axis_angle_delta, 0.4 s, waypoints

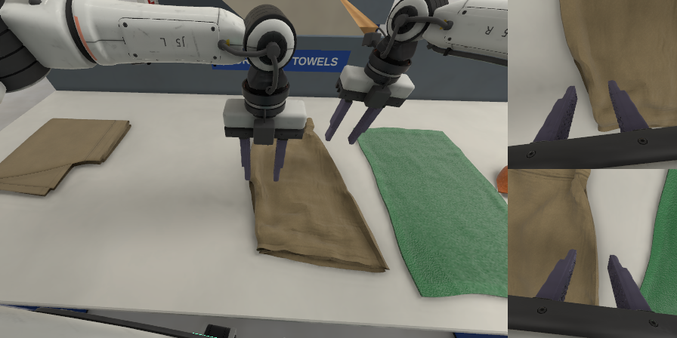R 587 -146 904, 7 13 -99, 8 -99 -12, 50. L 436 38 901, 0 0 -100, 10 -99 0, 50. Base. Head 9 49. Camera 147 12 1245, 65 10 -75, 15 -99 0

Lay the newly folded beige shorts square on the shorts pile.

right position: -6.8 0.3 -1.3; rotation: -0.86 0.48 0.18 8.6
left position: 3.9 5.6 -2.0; rotation: 0.84 -0.53 0.12 0.2
base: 0.0 0.0 0.0
